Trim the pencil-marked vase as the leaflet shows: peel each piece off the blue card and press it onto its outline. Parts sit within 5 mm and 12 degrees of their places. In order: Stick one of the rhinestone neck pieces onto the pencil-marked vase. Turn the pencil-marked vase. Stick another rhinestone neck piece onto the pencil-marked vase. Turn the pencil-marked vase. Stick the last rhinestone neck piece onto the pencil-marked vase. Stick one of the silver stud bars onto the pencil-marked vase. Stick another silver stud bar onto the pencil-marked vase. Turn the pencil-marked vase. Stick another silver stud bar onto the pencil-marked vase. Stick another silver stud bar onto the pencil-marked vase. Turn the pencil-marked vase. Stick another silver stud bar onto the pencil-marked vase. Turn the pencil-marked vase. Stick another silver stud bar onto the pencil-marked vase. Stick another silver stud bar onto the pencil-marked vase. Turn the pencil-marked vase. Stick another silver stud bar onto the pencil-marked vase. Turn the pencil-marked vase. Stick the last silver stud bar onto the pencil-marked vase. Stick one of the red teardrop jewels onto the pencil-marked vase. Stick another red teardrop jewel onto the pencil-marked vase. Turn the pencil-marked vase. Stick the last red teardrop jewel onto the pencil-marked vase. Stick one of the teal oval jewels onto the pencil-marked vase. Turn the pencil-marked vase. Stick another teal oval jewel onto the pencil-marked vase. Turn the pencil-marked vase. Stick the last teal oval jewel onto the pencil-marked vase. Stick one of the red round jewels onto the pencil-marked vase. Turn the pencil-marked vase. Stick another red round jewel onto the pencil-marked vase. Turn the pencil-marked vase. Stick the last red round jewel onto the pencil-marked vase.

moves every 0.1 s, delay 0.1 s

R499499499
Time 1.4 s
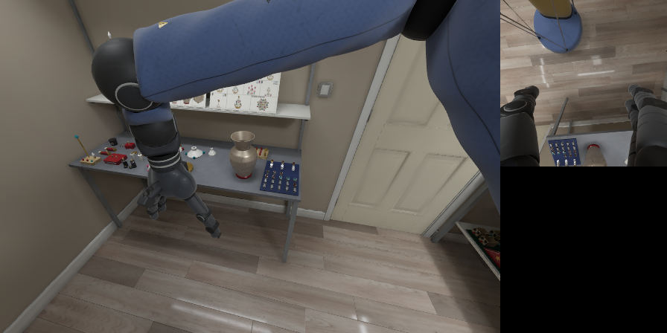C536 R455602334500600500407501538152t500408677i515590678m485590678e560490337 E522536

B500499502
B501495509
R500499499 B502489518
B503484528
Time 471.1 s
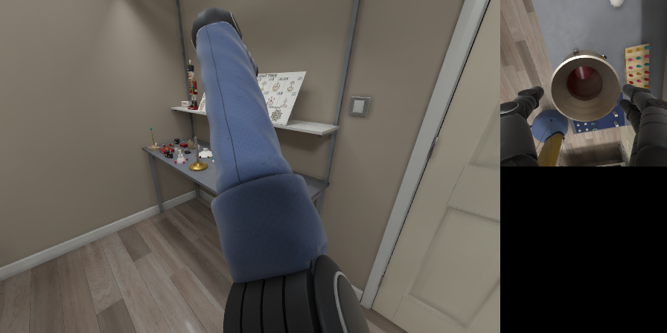C523 R479562507500600500586500551139t500417676i515579678m485579678e478472389 E428522

Rt500501500i500499500m500499500
hold
Rm500498500
R502497497500501501500t500504500i500496500m500496500
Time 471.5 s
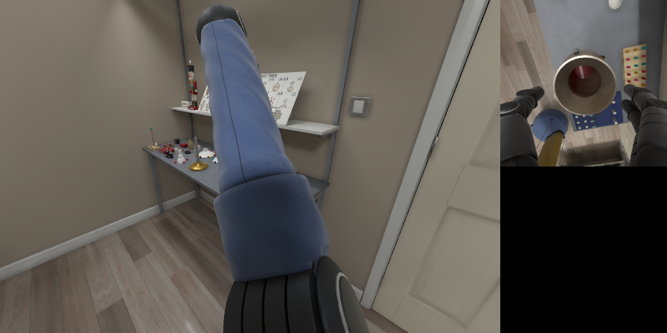C523 R479557507501600500586499550141t500418676i515581678m485581678e481471389 E428522

R510492489498505502500t500512500i500488500m500488500
R521489478496511503500m500488500
R532493464494518504500t500508500i500489500m500488500
R536501453492523504500t500505500i500489500m500488500
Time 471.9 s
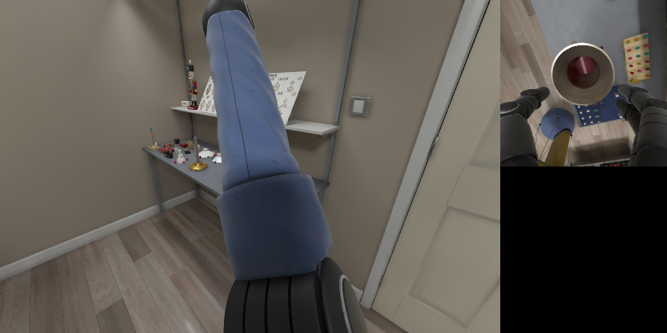C523 R484555501497600497591504541118t500429676i515570678m485570678e485467386 E428522

R533515448492526502500t500504500i500488500m500488500
R528529449492526499500t500506500i500488500m500488500
R522541453494525497500t500508500i500488500m500488500
R520548457495524496500t500509500i500488499m500488497e473503495
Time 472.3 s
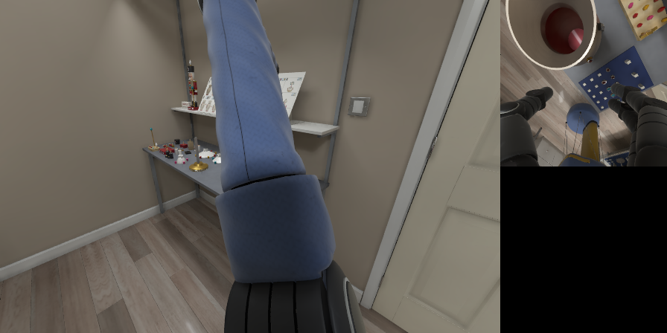C523 R496561484492599489599509509101t500434677i515558678m485557678e486457377 E428522

R518553462496524495500t500509500i500488493m500488492e470509500
R518556468498523493500t500509500i500488488m500487486e469515506
R517559475499523492500t500509500i500487484m500488486
R516560481501524491500t500511494i500489488m500489490
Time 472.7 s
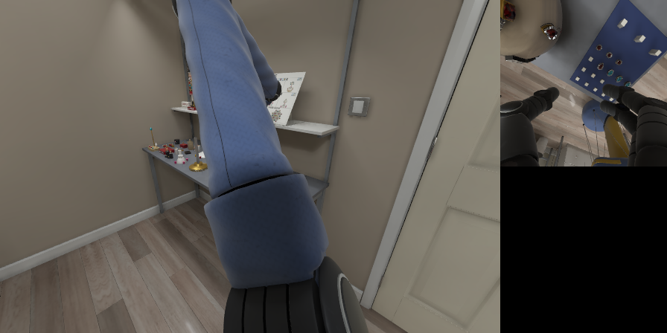C523 R504587467495599487596501470070t500446677i515539669m485538667e473459374 E428522

R517561489503525490500t500512489i500490494m500490496
R518559497504525489500t500512485i500491499m500491499
R517549503504521491500t500512488i500495500m500495500e486530522
R514534507504515493500t500509493i500495500m500496500e493523518
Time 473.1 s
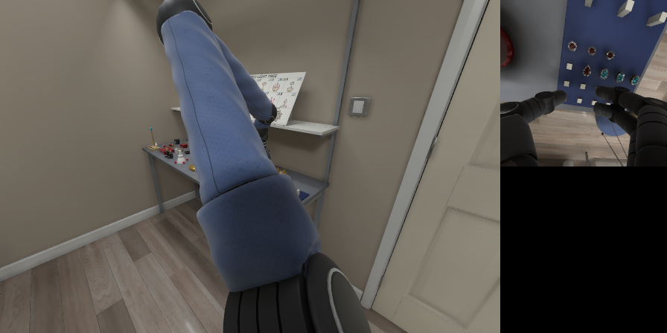C523 R511610463502599489581492442044t500460666i515528660m485527660e462470381 E428522

R507516505503508496500t500507497
Rt500505499
R500498499t500505500
hold
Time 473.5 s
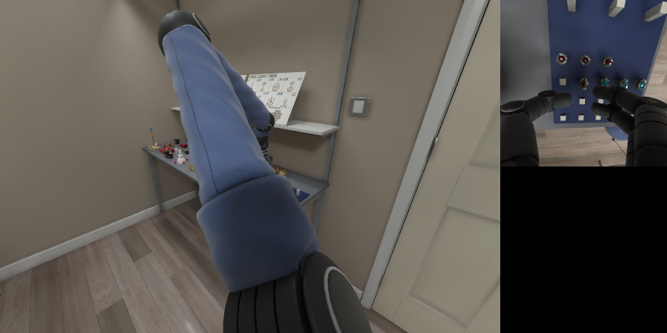C523 R514619465507599492571489431029t500471658i515523660m485523660e460475384 E428522

R502500500t500504499i500498499m500498499
R505508502501500500500t500500499i500499500m500499500
R508517504t500501500i500501500m500501500
R508518503501500500500i500501500m500501500
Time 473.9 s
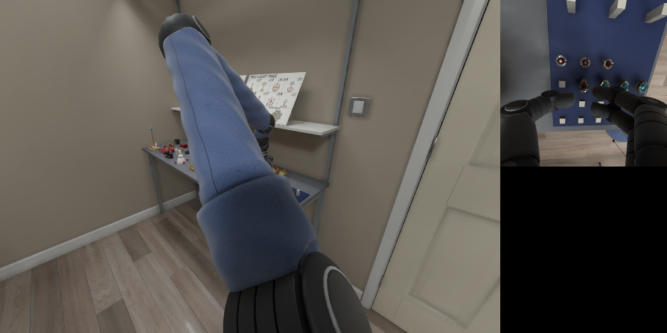C523 R515622466508599493571489431025t500474658i515522660m485522660e459476385 E428522

R505513502
R502507499
R501503498
hold
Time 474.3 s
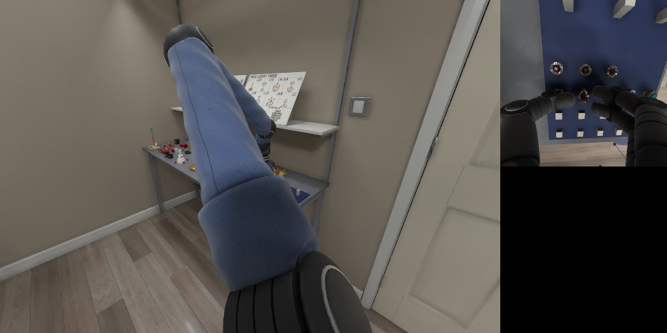C523 R517628467508599493571490431025t500475658i515523660m485523660e460480389 E428522

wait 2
Rt500505500i500495500m500495500
hold
Rt500505500i500495500m500495500
Rt500503500i500495500m500495500
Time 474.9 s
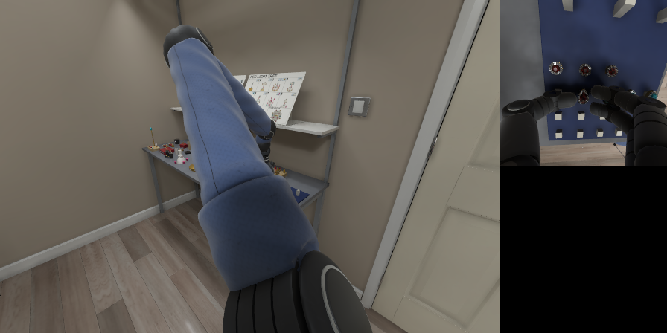C523 R517628467508599493571490431018t500479658i515520660m485520660e460480389 E428522

Rt500503500i500495500m500495500
Rt500503500i500495500m500495500
Rt500498500i500495500m500495500
Rt500498500i500495500m500498500
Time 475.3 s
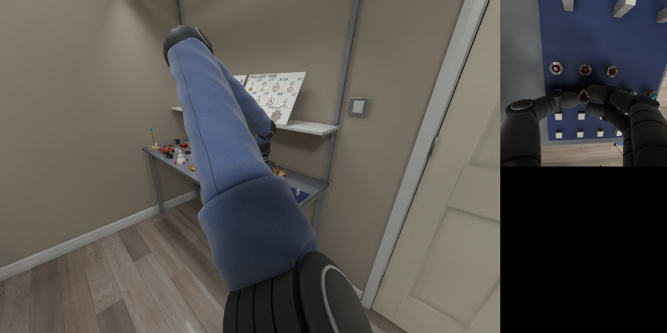C523 R517628467508599493571490431011t500481659i515515660m485515660e460480389 E428522

Rt500500499i500501500m500499500
Rt500503499i500500499m500499499
Rt500504498i500499498m500498498
Rt500502500i500499500m500498499
R500497499
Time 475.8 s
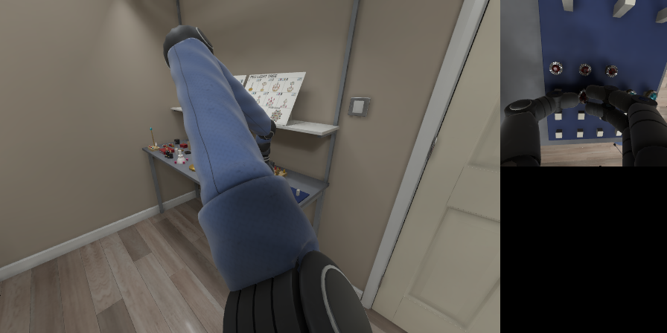C523 R517628467508599493571490431009t500482658i515512660m485514660e460480389 E428522

R500493499t500503500i500498500
R498487498t500503499i500498499m500497499
R495480496
R484477492501501496500m500497498
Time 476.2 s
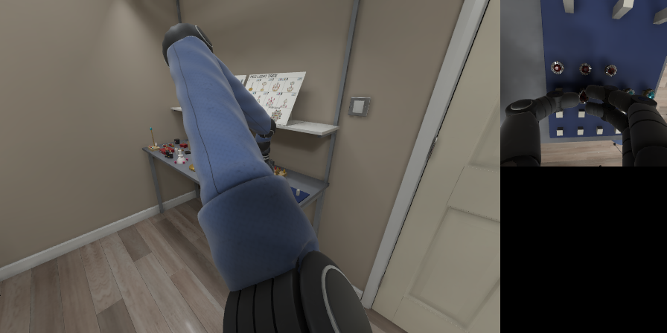C523 R517625467508599493571490431008t500482659i515512660m485514661e460479388 E428522

R470479488502502490500e457498473
R455481486504504485500t500503498
R450480487506505483500i500497498
R447479491507505481500t500504498m500496498
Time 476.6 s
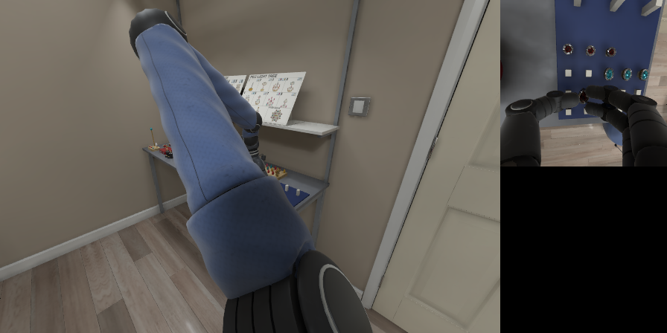C523 R506617463519598496567484428008t500482659i515512660m485514660e443476375 E428522

R445477496507505479500
R444476502508505478500e434535455
R445476507510505478500e441541459
R448476514511505478500e448548467
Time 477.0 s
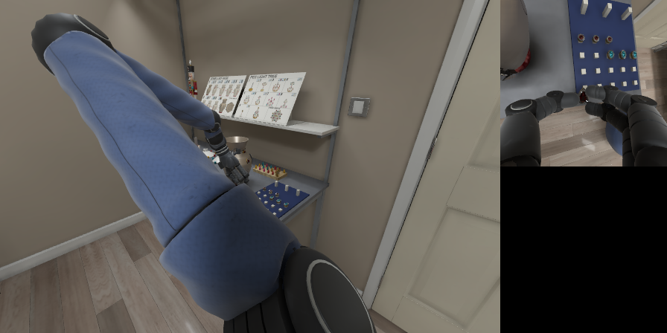C523 R484608462546589504556474421008t500482659i515512660m485514660e414486354 E428522

R451476520512505477500e454555476
R455477527514504478500
R460479532516504479500
R468481538517504481500
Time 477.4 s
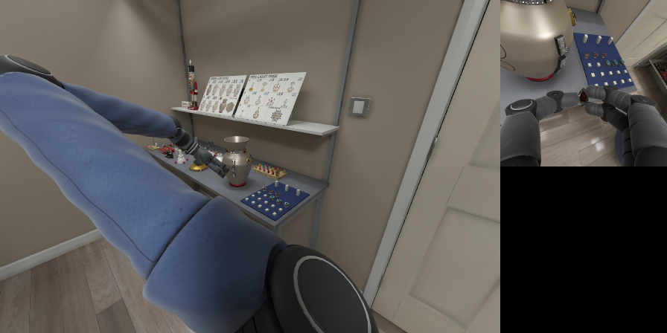C523 R464598471572568514542474413008t500482659i515512660m485514660e395505342 E428522

R475484545519504483500
R484487546519503485500
R493491541516503489500
R499493529512502493500
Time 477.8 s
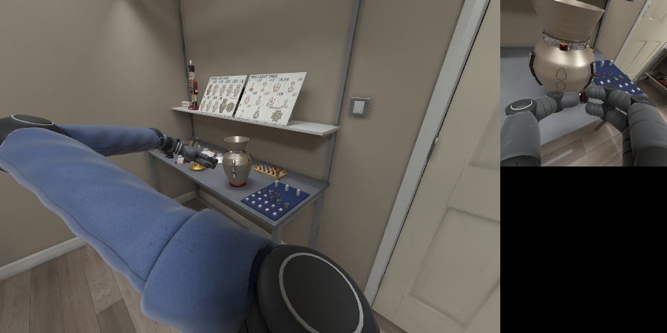C523 R453591488587545523531488406008t500482659i515512660m485514660e389529346 E428522

R503495514
hold
R502496499t500503498i500498499m500498499
hold
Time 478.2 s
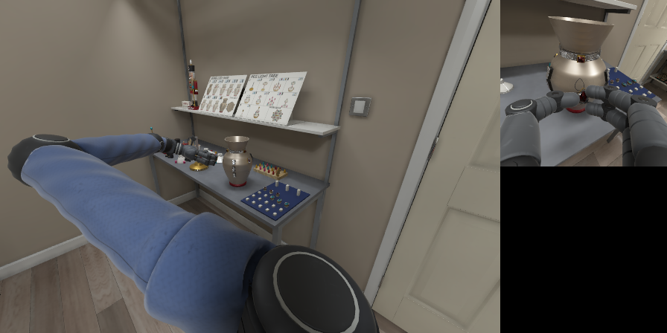C523 R452589496590537525528496404008t500482659i515512660m485514660e389537350 E428522

hold
hold
R502498500
hold
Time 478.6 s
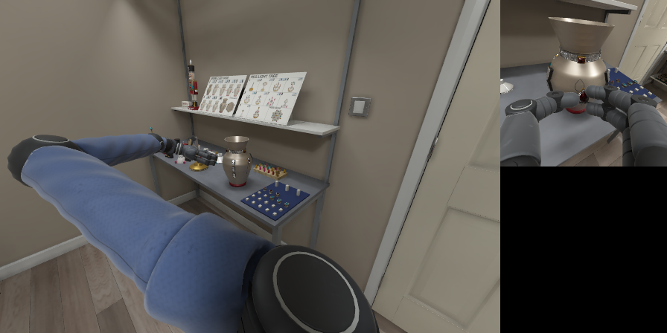C523 R452589496590537525529496404008t500482659i515512660m485514660e389538351 E428522

hold
hold
R510500504
R518502509500501500500
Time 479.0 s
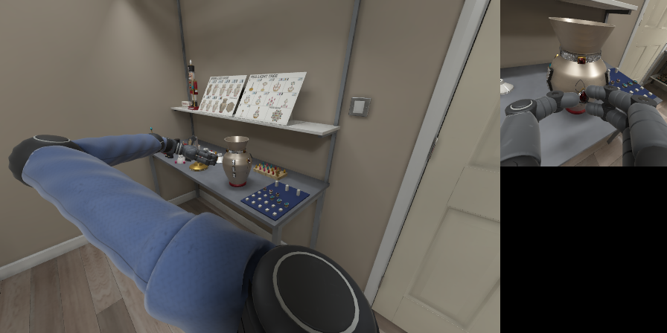C523 R453589496590537525529496404008t500482659i515512660m485514660e389538351 E428522

R519504509
R513503506
R509501502
R508500501
